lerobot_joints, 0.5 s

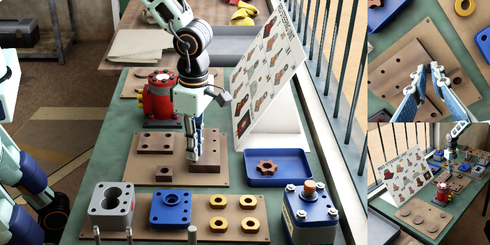R joints 18 45 -10 95 11 41 2, 511 -224 886, 0 1 -100, -58 -81 -1, 12. Torso joints 401. Base. Camera 314 -1095 1527, 16 83 -53, 98 -21 -2
{"j1.pos": 17.9, "j2.pos": 44.9, "j3.pos": -10.1, "j4.pos": 94.8, "j5.pos": 11.3, "j6.pos": 41.3, "j7.pos": 2.0, "grip.pos": 9, "t1.pos": 400.7, "forward.pos": 0.0, "left.pos": 0.0, "turn_left.pos": 0.0}

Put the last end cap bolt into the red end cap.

{"j1.pos": 15.6, "j2.pos": 39.6, "j3.pos": -12.6, "j4.pos": 95.0, "j5.pos": 11.7, "j6.pos": 46.9, "j7.pos": 2.3, "grip.pos": 5, "t1.pos": 400.2, "forward.pos": -0.1, "left.pos": 0.1, "turn_left.pos": 0.0}
